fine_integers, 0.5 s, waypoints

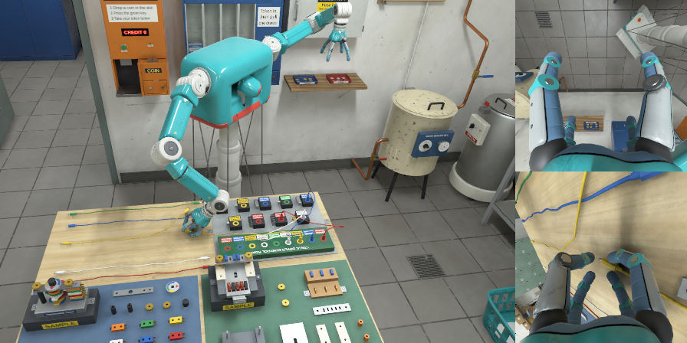R 219 -540 25, -52 -39 -76, 85 -25 -46, 30, tips 0 -22 123, 22 0 123, 0 22 123, -22 0 123. L 327 425 533, 0 0 -100, 0 -100 0, 126, tips 0 73 123, 73 0 123, 0 -73 123, -73 0 123. Base. Camera 1132 -1393 1267, -45 66 -60, 81 59 4
21904,-54013,2487,-21968,-18907,10708,3000,0,-2179,12316,2184,0,12326,0,2161,12344,-2183,0,12312,32724,42519,53332,-31410,-1,9,12610,0,7271,12312,7278,0,12309,0,-7279,12309,-7278,0,12309,0,0,0

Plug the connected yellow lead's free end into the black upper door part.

21897,-53987,1576,-21961,-18912,10706,3088,0,-2155,12335,2260,0,12325,0,2265,12309,-2196,0,12308,32733,42522,53322,-31409,-3,0,12610,0,7273,12311,7281,0,12308,0,-7279,12309,-7279,0,12309,0,-2,1
